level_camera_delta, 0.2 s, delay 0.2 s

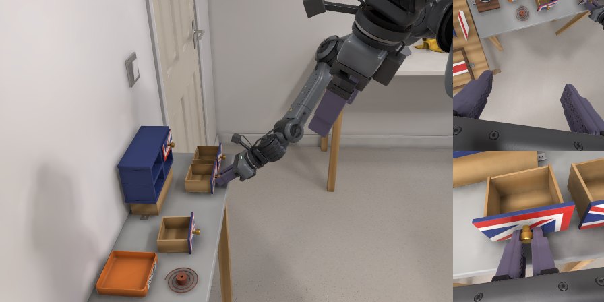R -58 792 1117, -80 59 9, 11 0 99, 15. L 145 274 554, -28 93 25, 54 -7 84, 94. Base. Camera 819, -3 52 85, 100 5 0

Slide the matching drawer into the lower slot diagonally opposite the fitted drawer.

R476460447500500500485 L500500500 B500500500
